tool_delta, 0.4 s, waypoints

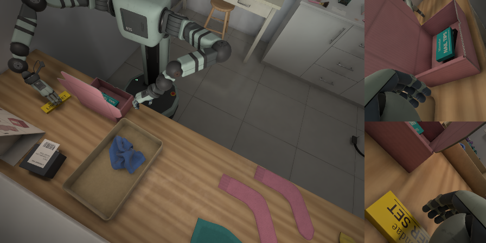R -583 883 551, 1 100 1, 80 0 -61, 68, tips 13 -1 104, 18 79 105, 3 80 105, -11 80 102. L -104 797 491, 0 100 0, 99 0 15, 44, tips 12 -11 104, 18 -67 105, 3 -67 105, -10 -68 102. Base. Camera 1664, 10 89 45, 99 -11 0

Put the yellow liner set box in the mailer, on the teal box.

R500500531500500500501t500500500r500500500 L500501500500500500499t500500500i500500500m500500500r500500500 B500500500
